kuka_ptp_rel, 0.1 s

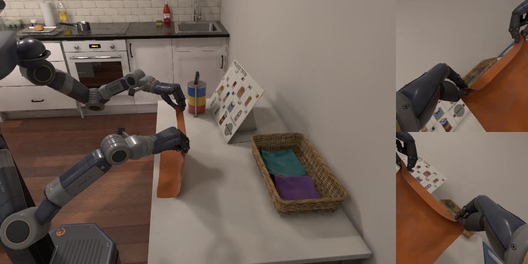R joints 44 47 -57 95 46 -41 -2, 641 -132 1057, 56 29 -78, 70 35 63, 0, tips 15 47 123, 26 50 125, 2 46 124, -10 43 56, -22 42 51. L joints 42 47 -55 95 45 -43 -2, 642 131 1065, 56 -28 -78, -69 35 -63, 0, tips 15 -36 126, 22 -50 125, 8 -47 126, -10 -43 56, -22 -42 51. Torso joints 591. Base. Camera 635 -859 1604, 6 83 -55, 100 -7 0

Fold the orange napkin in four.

R: PTP_REL {A1 0.01, A2 0.56, A3 0.58, A4 1.10, A5 -0.18, A6 -1.36, A7 0.95}
R: GRIP(0.4)
L: PTP_REL {A1 0.19, A2 0.18, A3 0.47, A4 1.20, A5 -0.04, A6 -0.83, A7 0.67}
L: GRIP(0.4)
